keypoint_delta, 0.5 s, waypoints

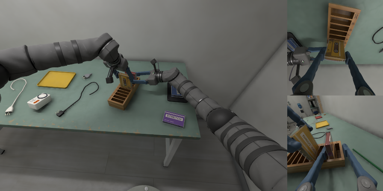R -60 562 628, -88 34 34, 36 0 93, 52. L -103 488 555, 15 91 38, -93 0 36, 69. Camera 623, 0 76 65, 100 0 0

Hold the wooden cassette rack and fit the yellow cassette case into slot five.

R500500500502500505498500495 L500515501511499496489499505
